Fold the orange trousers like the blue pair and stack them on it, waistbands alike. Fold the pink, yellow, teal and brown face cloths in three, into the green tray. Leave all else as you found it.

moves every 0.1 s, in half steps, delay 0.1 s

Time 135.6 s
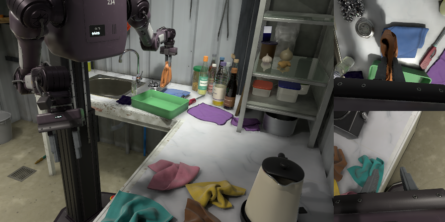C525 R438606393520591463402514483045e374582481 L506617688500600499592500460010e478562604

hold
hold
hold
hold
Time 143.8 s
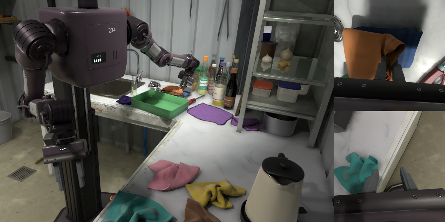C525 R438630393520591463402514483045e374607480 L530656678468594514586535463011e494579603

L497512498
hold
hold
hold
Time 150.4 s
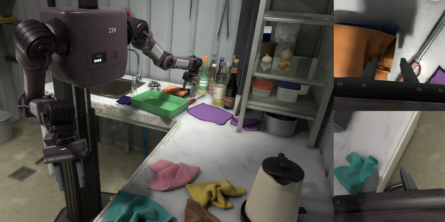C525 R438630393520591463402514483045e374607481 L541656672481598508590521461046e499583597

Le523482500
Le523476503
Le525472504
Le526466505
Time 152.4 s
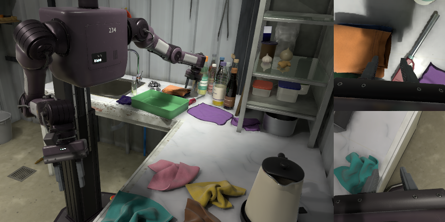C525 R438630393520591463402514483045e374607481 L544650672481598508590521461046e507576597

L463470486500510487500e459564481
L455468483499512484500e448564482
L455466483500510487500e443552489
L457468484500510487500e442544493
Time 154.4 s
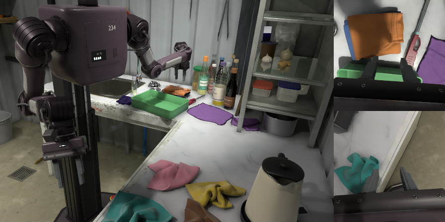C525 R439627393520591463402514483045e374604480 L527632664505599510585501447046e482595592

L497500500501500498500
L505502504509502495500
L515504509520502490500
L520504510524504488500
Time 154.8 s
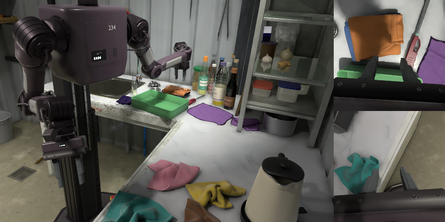C525 R438627393520591463402514483045e374604480 L528633665508599515584501446046e484597587

L520504510524504488500
L517504511524502488500
L516504505524502488500
L518504473515508494500
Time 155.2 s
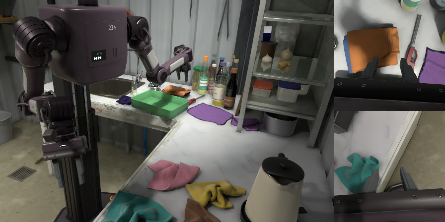C525 R438627393520591463402514483045e374604480 L532634668517593532583504444046e493601574

L519504439506514499500
L518504425501516498500
L518506421500516500500
L520506422500516500500
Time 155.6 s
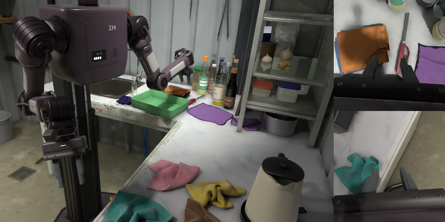C525 R438627393520591463402514483045e374604480 L537636655522591534577505437046e488606564

L520506425500516500500
L519506423500516500500
L517506422500516500500
L519504423498518499500
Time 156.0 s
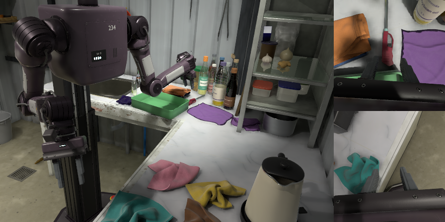C525 R439627393520591463402514483045e373604480 L542637638526591532569506428046e481610556

L519504423497518500500e478506476
L518504425499516502500e479508481
L515504425500518500500e473506479
L515504425498520499500e467508477
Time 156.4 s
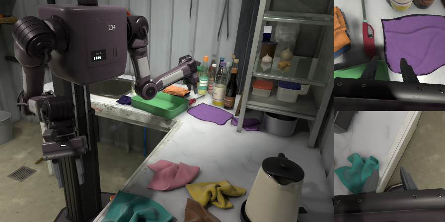C525 R438627393520591463402514483045e373604480 L547638621530591528558506419046e475611550

L515502425498520499500e464504477
L513502424498518499500
L513502424498518499500
L516502424498520499500
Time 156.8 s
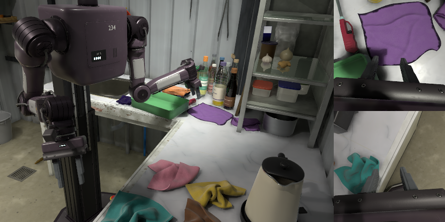C525 R438627393520591463402514483045e373604480 L550639604534591523546505411046e468612545

L515502425498520499500
L515502425498518499500
L515502425498518499500
L513502424498520499500
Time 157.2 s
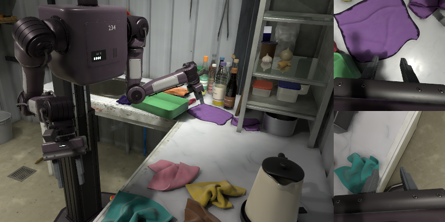C525 R438627393520591463402514483045e373604480 L554640587537591517532504405046e464612542

L513502424500520500500
L509500426500520500500
L503500427498522499500
L501500427498522499500
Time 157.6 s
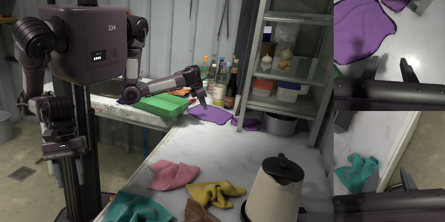C525 R438627393520591463402514483045e373604480 L557641570540591511517504402046e460612541

L502500426500522500500
L501502427500522500500
L502502428500524500500
L501500427499524502500
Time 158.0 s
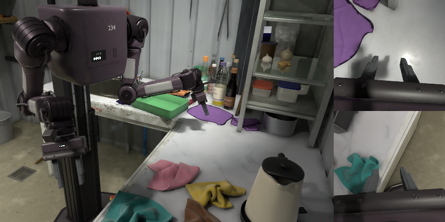C525 R438627393520591463402514483045e373604480 L558641553541591504500504400046e457612541

L501500427497522500500e504500495
L501500427498522499500e505500484
L501500430500522500500e506498489
L499500459e502498497
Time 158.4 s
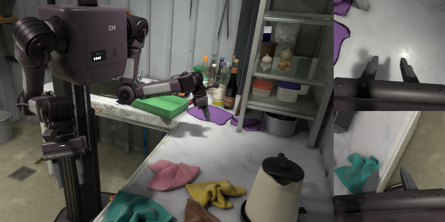C525 R438627393520591463402514483045e373604480 L558642537541591496483504402046e458612540

L499498489e501500496
Le500502497
hold
hold
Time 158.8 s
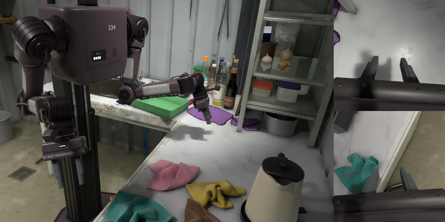C525 R438627393520591463402514483045e373604480 L558642534540591495480504402046e458612540

hold
hold
L500500503
hold
hold
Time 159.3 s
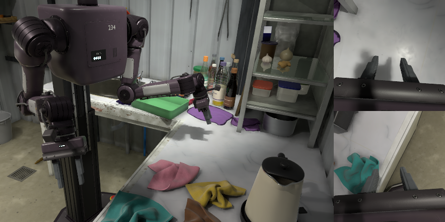C525 R438627393520591463402514483045e373604480 L559642534540591495480504402046e458612540

hold
R499494502 L499494502
R499482502e501486498 L499482502e498484499
R499466502e501466498 L499466502e495464491
R497454500e501458498 L497452500e500456503
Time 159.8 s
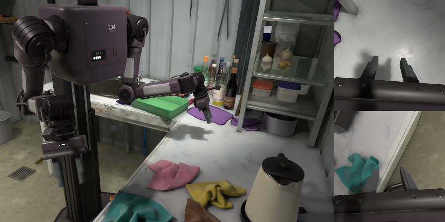C525 R439624393520591463402514483045e373600480 L559639534540591495480504402046e458608540

R497448500e504460498 L497444500e509460525
R499446502e505462496 L497446500e510460526
R499452502e502460497 L499454502500502500500e505460509
R497462500e498460499 L499460502e499460492
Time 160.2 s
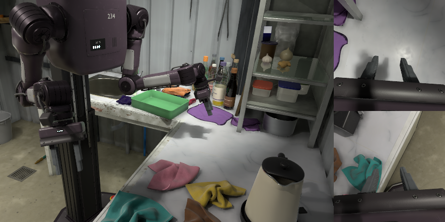C525 R438613393520591463402514483045e374591480 L558628534540591495479504402046e460599545

R497474500e493458499 L498470499e488458463
R497488500e493474499 Le489474466
Re498494499
hold
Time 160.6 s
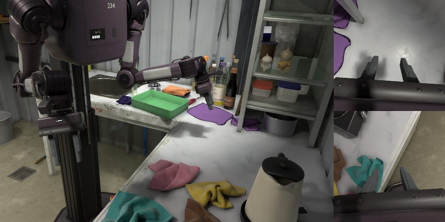C525 R438609393520591463402514483045e373585480 L558623534540591495479504402046e458593539

hold
hold
hold
L498498499 B500500501
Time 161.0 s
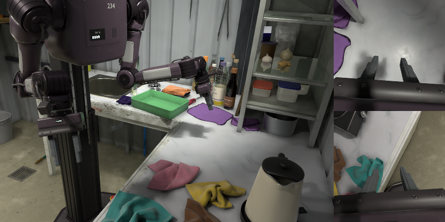C525 R438608393520591463402514483045e373585480 L559623534540591495479504402046e458593540

L499498494 B500500503
L500498490500502500500 B500500506
L501500486500504500500 B500500508
L502500481500504500500 B500500510
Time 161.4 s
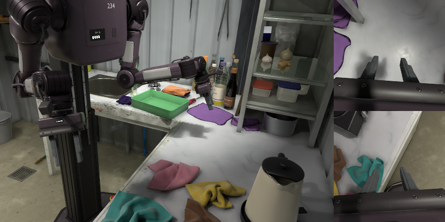C525 R440608393520591463403514482045e374585480 L559623534540591495479504402046e458593541

L501498476500504500500 B500500512
L501498473498506499500 B500500514
L502498471498506499500 B500500515
L503498467500508500500 B500500516
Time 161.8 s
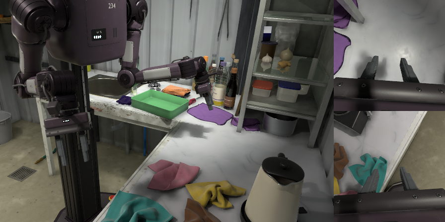C525 R444608394522591464403514478045e375585478 L558623534541591494479503402046e458593543

L505498464500508500500 B500500518
L504498462500508500500 B500500520
L503498460500508500500 B500500521
L505498458500508500500 B500500521
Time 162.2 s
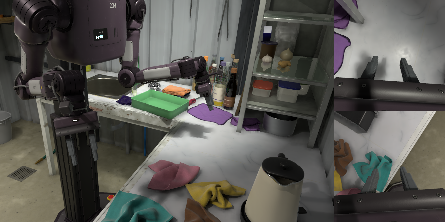C525 R451608396524591465405514472045e377585475 L559623533540591495479504402046e459593547

L503498457500510500500 B500500522
L503498454498510499500 B500500523
L503500454498510499500 B500500523
L504498455500510500500 B500500523
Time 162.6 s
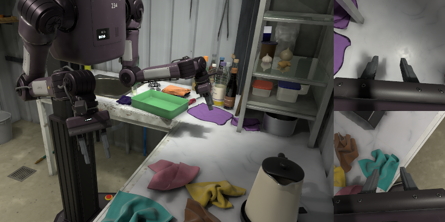C525 R459608398526591467407514466045e380585473 L559623533541591494479504402046e459593547

L504496455500508500500 B500500523
L504498455500508500500 B500500523
L504500455500510500500 B500500523
L505498458500510500500e511496476 B500500522
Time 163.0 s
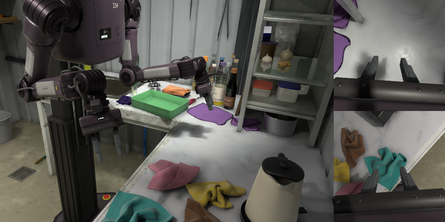C525 R467608402528591469410514459045e383585470 L559623533540591495479504402046e460593550

L503498460498508499500e511496476 B500500520
L502498461498508499500e509496485 B500500519
L501500466500508500500e509498489 B500500518
R499498502 L502498468500506500500e510496487 B500500517
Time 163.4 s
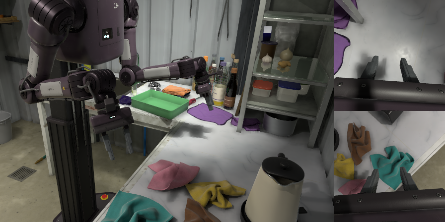C525 R474608405530591471412514454045e385585468 L559623533541591495478504402046e459593549

L502498471500506500500 B500500516
L502498474500506500500 B500500514
L502498478500504500500 B500500512
L501498483498504499500 B500500509
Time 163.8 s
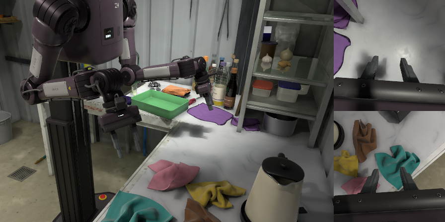C525 R479608408532591472415514450045e387585467 L559623533540591495479504402046e460592549

L501498486 B500500507
L499498489500502500500 B500500506
L499498494
B500500501
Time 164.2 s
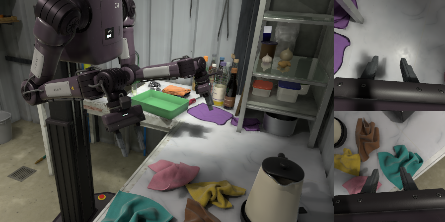C525 R481608409532591473416514448045e388585466 L558623533541591495479504402046e459592549

hold
L497498500
hold
hold
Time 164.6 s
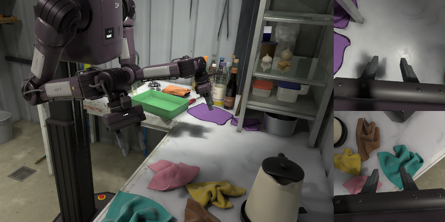C525 R481608409532591473416514448045e388585466 L559623533541591495479504402046e459592549

hold
Le500502510
Le496504528
Le493506538
Le492506534
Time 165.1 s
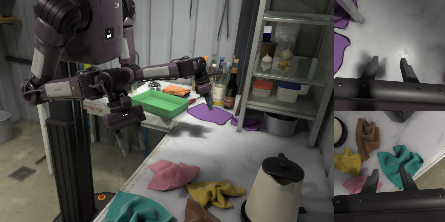C525 R481608409532591473416514448045e388585466 L559623533541591495479504402046e458593554

Le490504530
Le489502524
Le488502519
Le489502517
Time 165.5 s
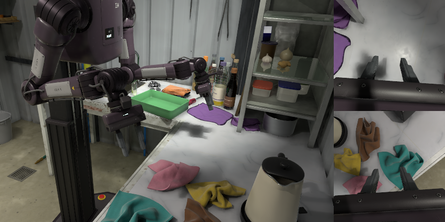C525 R481608409532591473416514448045e388585466 L559623533540591495479504402046e456593561

Le491500515
Re496500489
Re488498476
Re484498465
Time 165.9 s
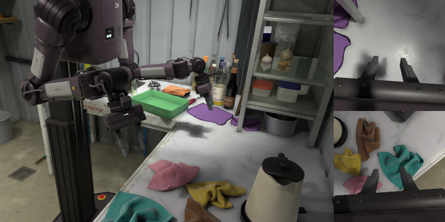C525 R481608409532591473416514448045e387585464 L559623533540591495479504402046e455593563

Re486498459
Re487498457
Re491498455
Re493498454
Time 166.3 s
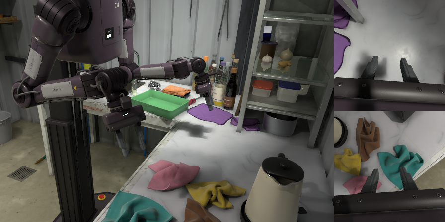C525 R481608409532591473416514448045e384585456 L559623533541591495479504402046e455593563

Re497500452
Re501498450
R499498502500500500493e504498450 L497498500500500500492
R497504500500490503500e511504483 L487504490502504501500
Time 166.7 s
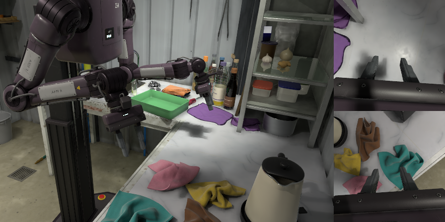C525 R481608409532591473416514448045e383584446 L559623533541591495479504402046e455593563

R494512501498476509500 L468512476504508505500
R493514502497470510500 L459514468505510506500
R490514503497468510500 L456516466507512508500
R492516501497466510500 L456516466507512508500
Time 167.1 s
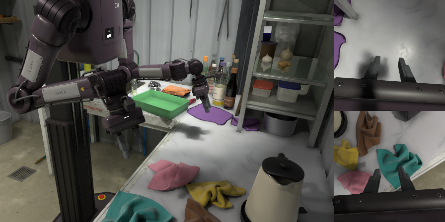C525 R480611409531592478426509433038e387586455 L552626527537593495473506404038e454593568

R493516499497466510500 L456516466504510508500
R490516500497466510500 L457516464504512508500
R490516500497466510500 L455516463507512508500
R490516500497466510500 L457516464507512508500
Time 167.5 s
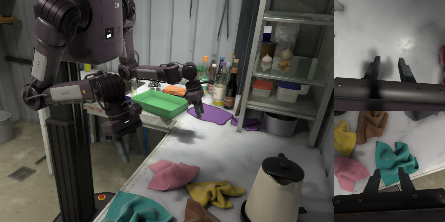C525 R479615409529594484446502416038e393588464 L542630519531595497464508407038e455593572

R492516501499466512500 L457516464505512509500
R492516501499466512500 L455516463504512508500
R491516498497466510500 L456516466505510506500
R490516500497466510500e505504491 L456516466507510508500
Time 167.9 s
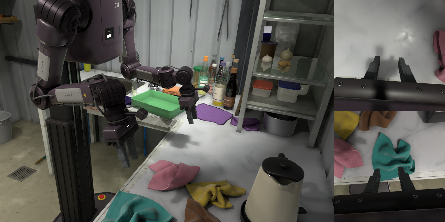C525 R477619409524596490470497405038e396589467 L533634511525597499455510411038e458592573

R490516500497468510500e503504487 L456516466507512508500
R490516500497468510500e503504492 L457516464504512508500
R490516500497466510500e505502494 L457514464504512508500e498502486
R493516499497466510500e507502498 L459516465505510506500e500502487
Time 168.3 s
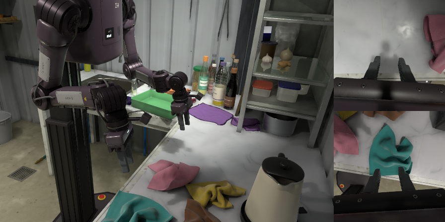C525 R475623409519598493496493400038e397589465 L524638503519598501447511416038e459592571

R498516503498464509500e512502504 L462518468504510505500e501502486
R501514506498464506500e514504505 L464518467502510504500
R499514504499464504500e512502504 L466518469503508502500
R499516504499464504500e512502504 L467516467503508502500
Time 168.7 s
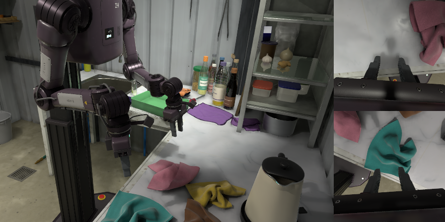C525 R475626409514599496524492403038e399590466 L516642495516599503440512421038e461592568

R499516504498464506500e510502503 L466516466502508504500
R499516504498464506500e508502499 L464518467502508504500
R499516504499464504500 L464518467502510501500
R499516504499464504500 L466518469502510501500
